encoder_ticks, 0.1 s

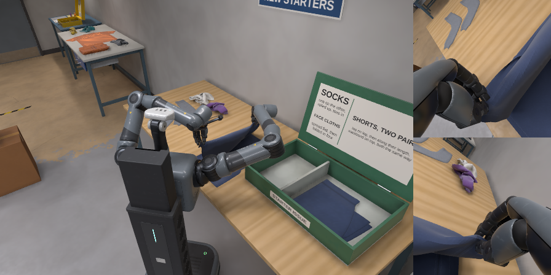R joints 102 96 -99 99 119 -36 -13, 647 -360 130, 22 12 -97, 86 45 25, 0, tips 15 43 121, 25 59 125, 6 59 125, -13 53 121. L joints 132 32 -67 115 121 -105 148, 297 -123 206, -14 -10 -98, -80 -57 17, 0, tips 17 -46 120, 25 -59 124, 6 -58 124, -13 -52 121. Torso joints 449. Base. Camera -893 -478 1076, 80 23 -56, 23 -97 -6
3212,3144,924,3178,3405,1636,1898,0,15,43,121,25,59,125,6,59,125,-13,53,121,3549,2408,1287,3359,3420,857,3733,0,17,-46,120,25,-59,124,6,-58,124,-13,-52,121,449,0,0,2048

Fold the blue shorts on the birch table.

3202,3099,933,3129,3417,1637,1887,0,22,76,102,23,35,114,6,46,118,-13,52,121,3537,2416,1274,3351,3400,856,3713,0,23,-76,102,23,-36,113,6,-46,119,-13,-52,121,449,-15,0,2044
